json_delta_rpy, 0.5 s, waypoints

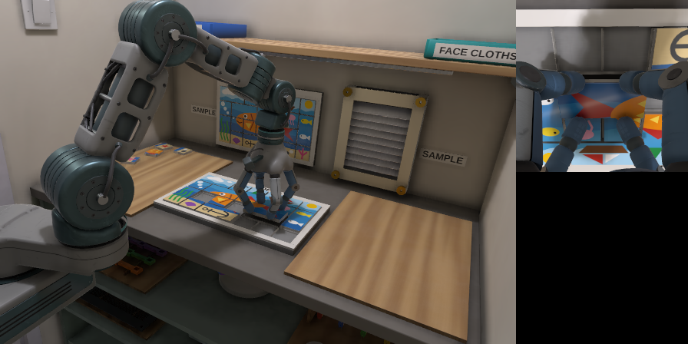R 474 -309 49, 0 0 -100, 73 68 -1, 55, tips 0 -37 156, 37 0 156, 0 37 156, -38 0 156. Base. Camera -266 -631 455, 84 40 -37, 45 -89 6

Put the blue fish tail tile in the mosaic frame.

{"arm": {"position": {"x": -1.0, "y": 0.7, "z": -9.0}, "grip": 0.35, "thumb": {"thumb_x": 0.0, "thumb_y": -5.5, "thumb_z": 0.5}, "index": {"index_x": 3.5, "index_y": 0.0, "index_z": 0.1}, "middle": {"middle_x": 0.0, "middle_y": 3.5, "middle_z": 0.0}, "ring": {"ring_x": -3.5, "ring_y": 0.0, "ring_z": 0.0}}}
